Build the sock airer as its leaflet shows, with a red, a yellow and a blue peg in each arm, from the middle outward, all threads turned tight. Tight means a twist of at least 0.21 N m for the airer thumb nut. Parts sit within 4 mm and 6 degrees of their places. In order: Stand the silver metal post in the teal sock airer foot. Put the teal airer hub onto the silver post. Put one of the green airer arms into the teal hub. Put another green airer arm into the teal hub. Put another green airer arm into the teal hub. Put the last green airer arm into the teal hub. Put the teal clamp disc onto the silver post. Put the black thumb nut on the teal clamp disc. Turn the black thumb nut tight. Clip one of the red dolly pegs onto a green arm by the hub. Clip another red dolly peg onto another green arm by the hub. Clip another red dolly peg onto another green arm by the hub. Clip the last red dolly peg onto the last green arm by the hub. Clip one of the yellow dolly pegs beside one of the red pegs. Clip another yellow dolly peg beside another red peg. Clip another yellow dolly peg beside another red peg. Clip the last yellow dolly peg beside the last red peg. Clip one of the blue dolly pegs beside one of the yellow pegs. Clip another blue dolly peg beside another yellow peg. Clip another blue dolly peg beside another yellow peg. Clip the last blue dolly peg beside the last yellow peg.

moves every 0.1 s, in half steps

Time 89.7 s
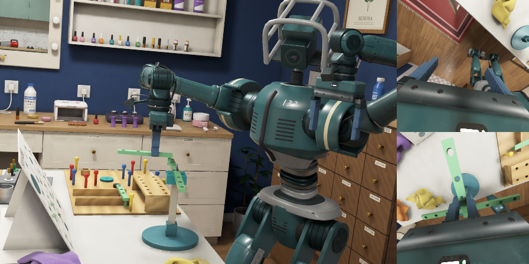C510 R475588621500600500489500599017e464538695 L584551558500600500435500576110e656506579

R510516490
R503512496
hold
hold
R500500500
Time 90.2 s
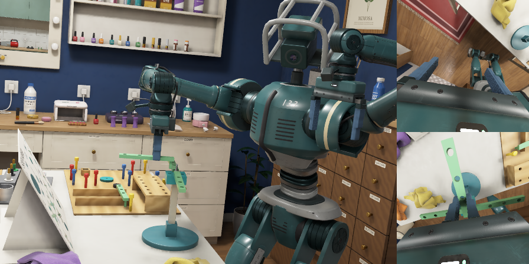C510 R477590620500600500486500599017e464539694 L584550558500600500435500576110e656506579

R500500500500498500500
R501504502
R499510503
R499512503
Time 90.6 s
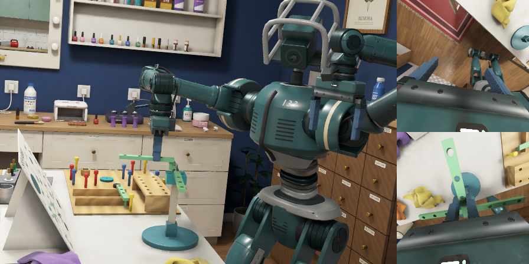C510 R477591620500600500485500599017e464540694 L584550558500600500435500576110e656506579

R501510502
R500510500
R498512501
R500512500
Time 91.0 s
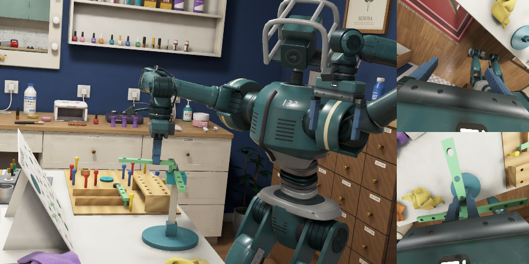C510 R477594620500600500485500599017e464541694 L584550558500600500435500576110e656506579

R500510500
R500510500
R500512500
R500512500
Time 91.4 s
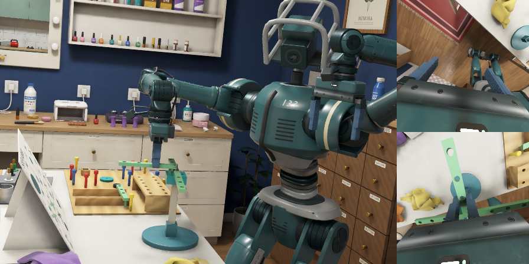C510 R477596620500600500485500599017e463542694 L584550558500600500435500576110e656506579

R500510500
R500510500
R500512500
R500512500
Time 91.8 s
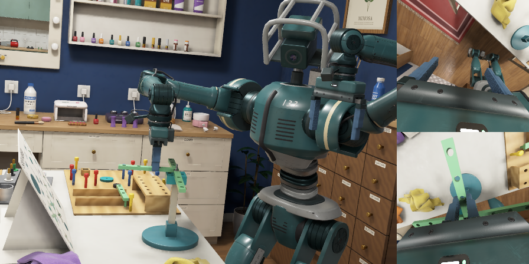C510 R477599620500600500485500599017e463543694 L584550558500600500435500576110e656506579

R500510500
hold
hold
R500502500500498500515
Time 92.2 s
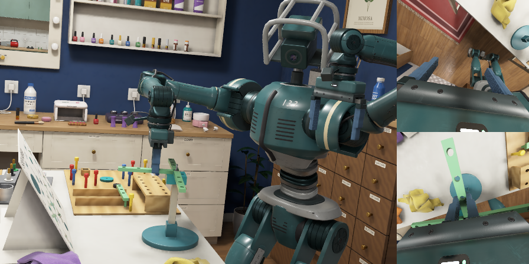C510 R477600620500600500485500599017e463544694 L584550558500600500435500576110e656506579

hold
hold
hold
hold
hold
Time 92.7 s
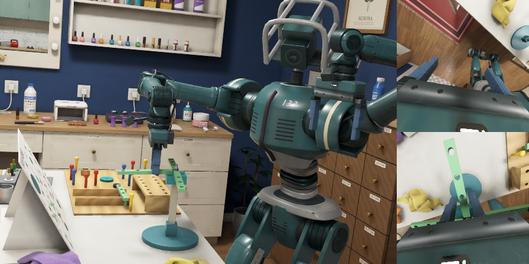C510 R477600620500600500484500599032e463544694 L584550558500600500435500576110e656506579

R500482500
R498466501500502500500
R496460509498506501500
R493466524500514500500
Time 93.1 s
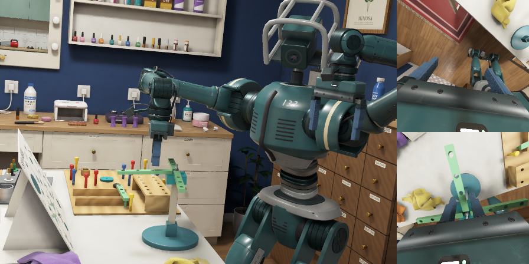C510 R476593622500600499488501599032e463541695 L584551557500600500435500576110e656506579

R482484551500528500500
R469502573500542500500
R461522593500552500500e497508597
R459536606502560499500e503514609
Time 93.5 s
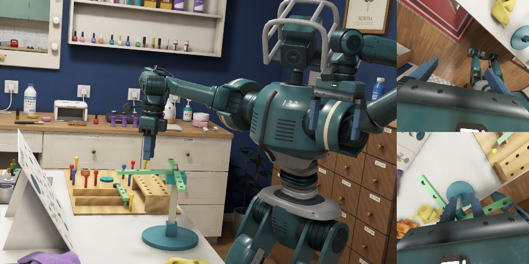C510 R469595639500600500522501598032e462542711 L584551558500600500435500576110e656506579

R456542609502564499500e511524610
R455544612500564500500e521526611
R455544612500562500500
R456544609499562498500
